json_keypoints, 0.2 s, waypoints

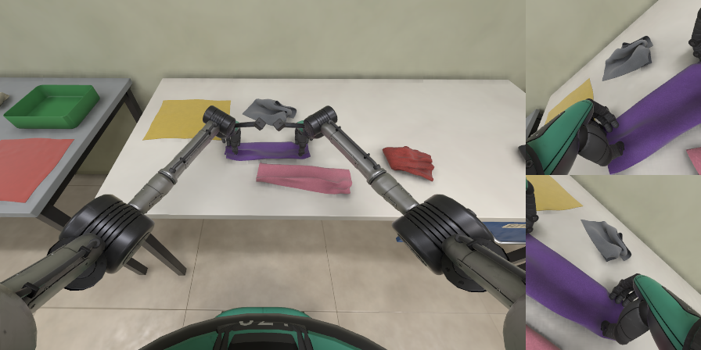R 647 -129 817, 0 -1 -100, 100 1 0, 40, tips 15 19 124, 21 75 125, 4 74 125, -13 75 121, -27 77 109. L 648 93 817, 0 0 -100, -100 -1 0, 25, tips 15 -27 124, 21 -66 125, 4 -67 125, -12 -62 122, -28 -64 109. Base. Head 0 49. Camera 104 -2 1359, 61 0 -79, 0 -100 0
{"right": {"points": [646.7, -128.8, 937.5, 616.5, -129.7, 817.5, 676.6, -129.2, 817.4], "thumb": [15.0, 19.4, 124.1], "index": [20.9, 74.6, 125.2], "middle": [4.0, 74.4, 125.3], "ring": [-12.6, 74.9, 121.1], "little": [-27.2, 76.9, 109.0]}, "left": {"points": [648.5, 92.9, 937.2, 625.7, 93.0, 817.3, 670.5, 93.2, 817.1], "thumb": [15.4, -26.7, 124.1], "index": [21.1, -66.5, 125.3], "middle": [4.1, -66.5, 125.2], "ring": [-12.2, -61.6, 121.8], "little": [-27.5, -63.8, 109.0]}, "base": [0.0, 0.0, 0.000], "head": [0.001, 0.850]}

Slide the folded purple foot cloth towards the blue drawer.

{"right": {"points": [647.0, -126.9, 936.7, 616.1, -128.1, 816.8, 677.0, -127.7, 816.6], "thumb": [14.7, 19.0, 124.4], "index": [20.9, 74.7, 125.2], "middle": [3.4, 75.1, 126.2], "ring": [-12.6, 75.0, 121.1], "little": [-27.1, 76.7, 108.9]}, "left": {"points": [648.7, 95.1, 936.5, 625.7, 94.7, 816.6, 670.7, 94.9, 816.4], "thumb": [15.5, -27.6, 123.8], "index": [21.1, -67.1, 125.5], "middle": [4.1, -67.2, 125.5], "ring": [-12.2, -62.2, 121.8], "little": [-27.6, -63.7, 109.0]}, "base": [3.5, -16.4, 0.000]}
